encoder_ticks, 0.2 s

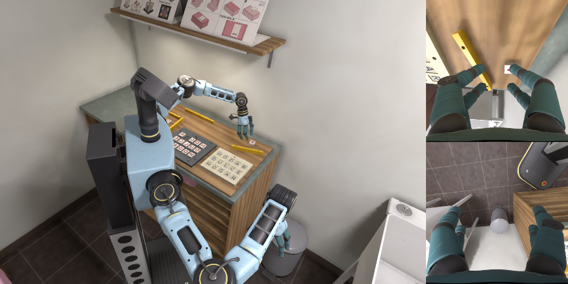R joints 102 83 -94 120 -85 96 97, 392 -343 163, 0 0 -100, -50 86 0, 112, tips 19 -66 131, 19 66 131, -19 66 131, -19 -66 131. L joints 102 50 -117 72 -65 61 57, 596 304 86, 18 -25 -95, 74 67 -3, 39, tips 18 28 131, 19 -27 131, -19 -27 131, -19 27 131. Torso joints 710. Base. Camera 35 -714 967, 26 73 -64, 95 -29 5
3205,2987,982,3410,1084,3141,3155,112,19,-66,131,19,66,131,-19,66,131,-19,-66,131,3208,2615,715,2871,1305,2740,2700,39,18,28,131,19,-27,131,-19,-27,131,-19,27,131,710,0,0,2048

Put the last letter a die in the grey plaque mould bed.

3205,2988,982,3411,1085,3141,3155,112,19,-66,131,19,66,131,-19,66,131,-19,-66,131,3144,2474,744,2656,1336,2758,2654,38,18,28,131,19,-27,131,-19,-26,131,-19,26,131,710,0,0,2048
